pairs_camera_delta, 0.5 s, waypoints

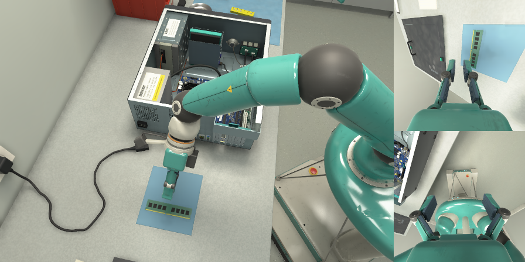R 426 -367 744, -2 49 87, 90 -38 24, 96. L -70 151 699, -22 88 42, 14 -40 90, 18. Camera 809, 2 -49 -87

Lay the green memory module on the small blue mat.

R: position x=+0 y=+0 z=+0 | L: position x=-1 y=-7 z=-19 rotation rx=-0.4 ry=+0.1 rz=+0.0 grip=+77
